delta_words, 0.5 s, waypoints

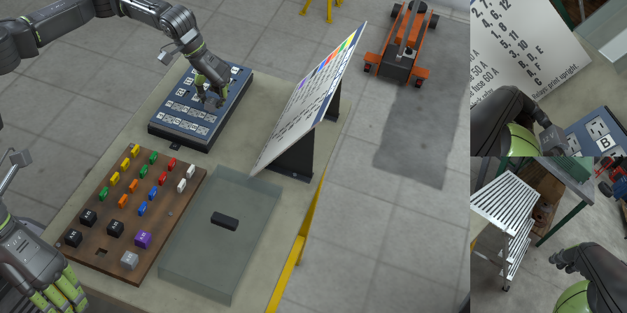R -225 856 494, 0 100 0, 90 0 -45, 96, tips 15 -12 123, 21 106 124, 4 106 125, -13 107 122, -28 104 102. L 16 1054 1154, 0 100 0, -93 -1 38, 12, tips 15 -28 124, 15 -65 125, 7 -45 63, -10 -43 56, -22 -41 51. Camera 1138, 5 73 68, 100 -7 0

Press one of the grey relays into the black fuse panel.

R right 0 tipaway 0 L left 1 down 4 near 1 tipaway 0 close 12t502479493i503521493m500501501r500500500l500500501
